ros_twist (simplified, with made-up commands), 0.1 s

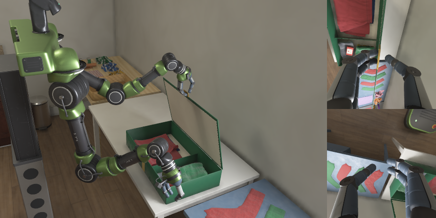R 405 -509 279, 11 -1 -99, -33 94 -4, 24, tips 0 -21 146, 12 20 147, -12 20 147. L 760 -14 498, 26 1 -96, 96 2 26, 16, tips 0 17 145, 12 -16 147, -12 -16 147. Base. Camera -88 -1278 1185, 43 77 -47, 89 -46 5

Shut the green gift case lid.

right_twist: {linear: {x: 0.025, y: -0.001, z: -0.010}, angular: {x: 0.00, y: 0.02, z: 0.00}}
right_gripper: {position: 0.024}
right_thumb: {thumb_x: 0.000, thumb_y: 0.000, thumb_z: 0.000}
right_index: {index_x: 0.000, index_y: 0.000, index_z: 0.000}
right_middle: {middle_x: 0.000, middle_y: 0.000, middle_z: 0.000}
left_twist: {linear: {x: 0.029, y: -0.001, z: -0.017}, angular: {x: 0.00, y: 0.00, z: 0.00}}
left_gripper: {position: 0.016}
left_thumb: {thumb_x: 0.000, thumb_y: 0.000, thumb_z: 0.000}
left_index: {index_x: 0.000, index_y: 0.000, index_z: 0.000}
left_middle: {middle_x: 0.000, middle_y: 0.000, middle_z: 0.000}
cmd_vel: {linear: {x: 0.007, y: 0.001}, angular: {z: 0.00}}
